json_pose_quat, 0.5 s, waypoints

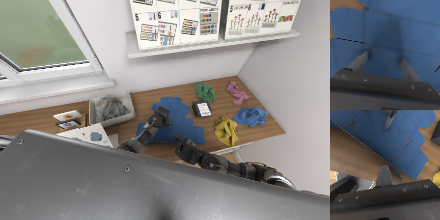R 315 -50 103, 40 13 -91, 80 -53 28, 0. L 449 99 15, 1 0 -100, 9 -100 0, 90. Base. Head 12 58. Camera 115 13 807, 52 11 -85, 21 -98 0
{"right": {"position": [0.315, -0.050, 0.103], "rotation": [0.044, 0.849, 0.484, 0.210], "gripper": 0.000}, "left": {"position": [0.449, 0.099, 0.015], "rotation": [0.000, -0.999, -0.047, -0.003], "gripper": 0.090}, "base": [0.000, 0.000, 0.000], "head": [0.209, 1.012]}

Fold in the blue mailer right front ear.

{"right": {"position": [0.292, -0.101, 0.048], "rotation": [0.016, 0.929, 0.324, 0.177]}, "left": {"position": [0.447, 0.100, 0.004], "rotation": [0.000, -0.999, -0.047, 0.000]}, "base": [0.000, 0.000, 0.001], "head": [0.211, 1.009]}
